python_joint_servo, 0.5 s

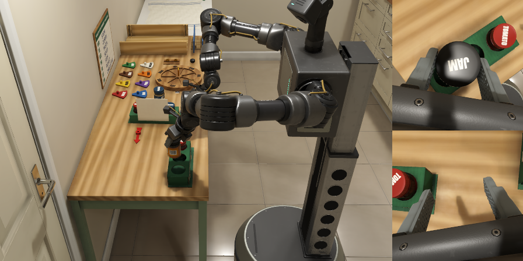R joints 97 25 -114 123 -58 -42 -16, 538 -123 125, 58 19 -80, 29 -96 -2, 68. L joints 109 32 -121 115 -40 -12 -55, 561 130 175, 37 -36 -86, -70 -72 0, 53. Torso joints 738. Base. Camera 402 1382 1141, 5 -81 -59, -100 -5 -1
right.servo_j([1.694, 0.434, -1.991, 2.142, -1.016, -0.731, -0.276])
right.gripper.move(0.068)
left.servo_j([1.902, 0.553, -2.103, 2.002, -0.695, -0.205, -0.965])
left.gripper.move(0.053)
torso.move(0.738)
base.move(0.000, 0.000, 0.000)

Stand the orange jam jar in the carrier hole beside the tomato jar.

right.servo_j([1.750, 0.672, -2.025, 2.095, -1.036, -0.639, -0.260])
left.servo_j([1.906, 0.553, -2.102, 2.003, -0.697, -0.203, -0.962])
left.gripper.move(0.043)
